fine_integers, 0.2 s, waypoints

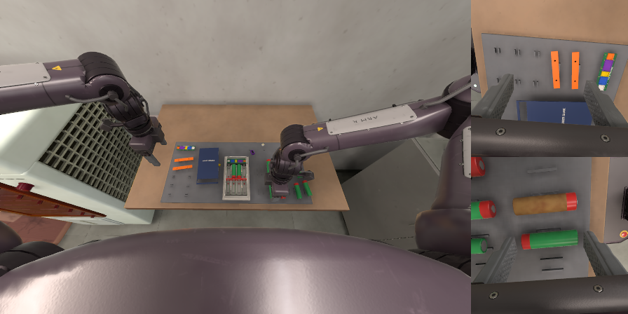R 343 -146 32, 0 0 -100, -100 2 0, 76. L 433 269 159, 0 0 -100, 100 -2 0, 80. Base. Head 0 58. Camera 124 1 624, 53 0 -85, 0 -100 0
34270,-14554,3190,22019,-22373,-5,7594,43282,26913,15857,22409,22014,-50,8012,0,0,0,-12,10122

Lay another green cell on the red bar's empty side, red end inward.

34285,-14528,3169,22011,-22363,-14,5794,43315,26913,15821,22409,22014,-59,8012,-5,8,0,-9,10121
